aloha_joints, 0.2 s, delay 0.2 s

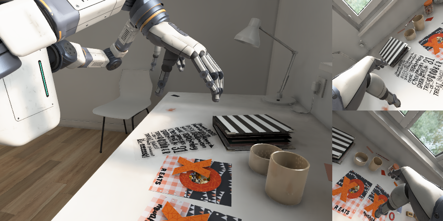R joints 98 20 -73 86 -117 94 -120, 531 -29 1020, 0 0 -100, 100 0 0, 96, tips 15 -12 123, 21 106 124, 4 106 125, -13 107 122, -28 104 102. L joints 24 76 15 115 78 -96 21, 390 360 1008, 0 0 -100, -100 0 0, 96, tips 15 12 123, 21 -106 124, 4 -106 125, -13 -107 122, -28 -104 102. Torso joints 479. Camera 595 -440 1132, -24 91 -34, 97 25 -3
[0.411, 1.335, 0.255, 2.000, 1.368, -1.677, 0.361, 1.00, 0.015, 0.012, 0.123, 0.021, -0.106, 0.124, 0.004, -0.106, 0.125, -0.013, -0.107, 0.122, -0.028, -0.104, 0.102, 1.712, 0.356, -1.269, 1.497, -2.049, 1.636, -2.090, 1.00, 0.015, -0.012, 0.123, 0.021, 0.106, 0.124, 0.004, 0.106, 0.125, -0.013, 0.107, 0.122, -0.028, 0.104, 0.102, 0.479]

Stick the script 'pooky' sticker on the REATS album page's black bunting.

[0.411, 1.335, 0.255, 2.000, 1.368, -1.677, 0.361, 0.88, 0.015, 0.012, 0.123, 0.017, -0.106, 0.124, 0.004, -0.062, 0.110, -0.013, -0.065, 0.116, -0.026, -0.080, 0.109, 1.712, 0.356, -1.269, 1.497, -2.049, 1.636, -2.090, 1.00, 0.015, -0.012, 0.123, 0.021, 0.106, 0.124, 0.004, 0.106, 0.125, -0.013, 0.107, 0.122, -0.028, 0.104, 0.102, 0.479]
